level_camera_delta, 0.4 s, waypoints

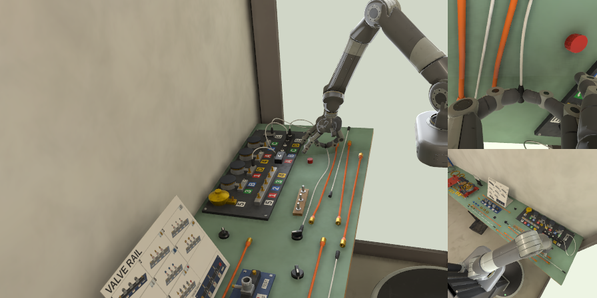R 351 986 1838, -11 97 20, -99 -11 2, 5, tips 0 -17 158, 30 98 175, 0 11 161, -30 102 173. Base. Camera 1019, -6 46 89, 99 12 0

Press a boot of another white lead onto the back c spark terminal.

R487512488497479503495t500506497i500496501m500490494r500493503 B500500500
